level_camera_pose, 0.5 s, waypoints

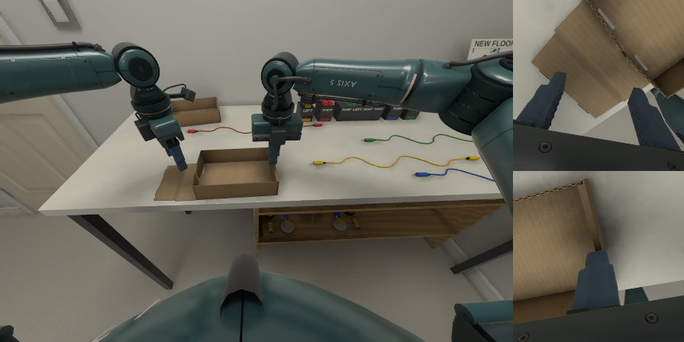R 44 309 368, 0 100 1, 100 0 6, 0. L -204 291 350, 2 100 0, 64 -1 -77, 65. Base. Camera 1225, 0 69 72, 100 0 0
R511577342500600501600500506000 L449573338502600500564499423065 B500500500

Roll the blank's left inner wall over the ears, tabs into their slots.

R511580342500600500600500506000 L442577337503600500587498451065
